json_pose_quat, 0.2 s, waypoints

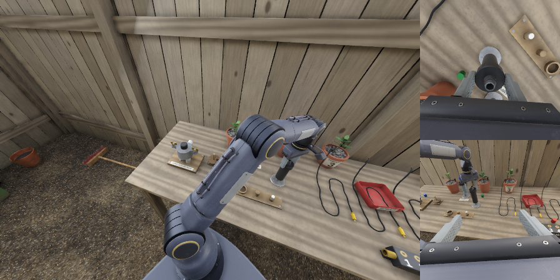R 299 -285 352, 75 56 -36, 60 -80 1, 110. L 591 95 154, 0 0 -100, -91 42 0, 54. Base. Head 46 43. Camera 29 59 696, 51 53 -68, 72 -70 0
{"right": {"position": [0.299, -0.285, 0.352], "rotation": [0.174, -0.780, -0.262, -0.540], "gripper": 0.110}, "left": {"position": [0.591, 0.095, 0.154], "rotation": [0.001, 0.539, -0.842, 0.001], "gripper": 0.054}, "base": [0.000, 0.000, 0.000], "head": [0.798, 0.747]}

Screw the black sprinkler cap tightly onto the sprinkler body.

{"right": {"position": [0.299, -0.284, 0.352]}, "left": {"position": [0.591, 0.095, 0.152], "rotation": [-0.001, 0.322, -0.947, 0.004], "gripper": 0.045}}
